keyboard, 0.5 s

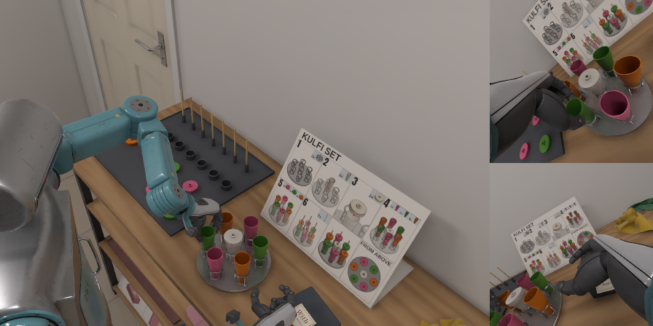R 63 940 606, -18 34 92, 98 0 19, 29, tips 15 16 124, 15 77 125, 6 43 74. L -93 973 807, 0 100 -2, -68 -1 -73, 35, tips 15 -20 125, 21 -70 126, 4 -69 125. Base. Camera 1083, 0 67 74, 100 -1 0

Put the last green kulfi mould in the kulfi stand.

R> x1 L> f5 x14 thumb 0 14 3 index 0 -8 2 middle 0 -3 1
